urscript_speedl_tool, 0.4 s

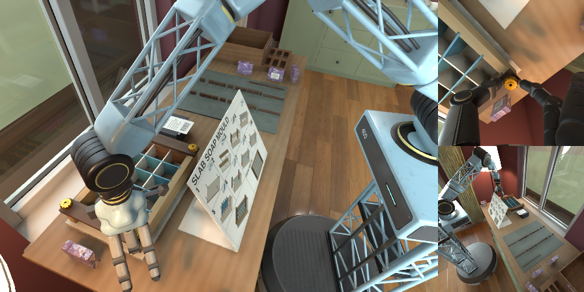R -181 606 274, -1 100 0, 38 0 -93, 35, tips 0 -30 176, 30 122 160, 0 28 178, -30 124 157. Base. Camera 726, 4 72 70, 100 -6 0

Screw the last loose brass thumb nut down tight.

speedl(in_tool([0.000, 0.000, 0.000, 0.00, 0.00, -1.75]), a=5)
rq_move(196)
set_thumb([0.000, 0.000, 0.000])
set_index([0.000, 0.000, 0.000])
set_middle([0.000, 0.000, 0.000])
set_ring([0.000, 0.000, 0.000])
set_base([0.000, 0.000, 0.000])
